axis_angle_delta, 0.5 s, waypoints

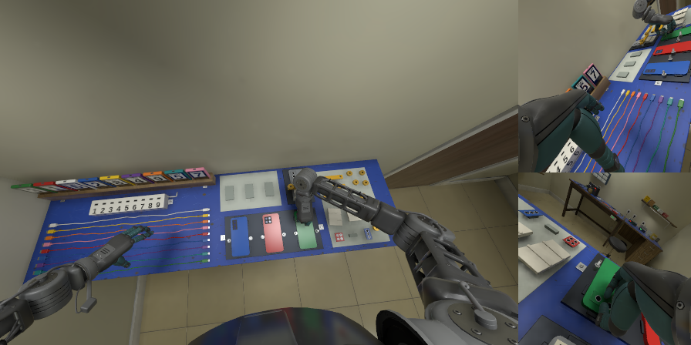R 289 -220 13, -1 0 -100, -100 5 1, 3, tips 18 33 107, 18 59 108, 6 43 74, -10 40 66. L 252 414 155, 0 0 -100, -82 57 0, 96, tips 15 12 123, 21 -106 124, 4 -106 125, -13 -107 122. Base. Head -9 69. Camera 215 -8 818, 36 -5 -93, -15 -99 0

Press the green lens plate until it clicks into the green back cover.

right position: -0.1 0.0 -0.7; gripper: 0.1; thumb: 0.0 0.2 0.0; index: 0.0 -0.1 0.0; middle: 0.0 0.0 0.0; ring: 0.0 0.0 0.0
left position: 0.0 0.0 0.0
base: 0.0 0.0 0.0
head: -0.1 0.0
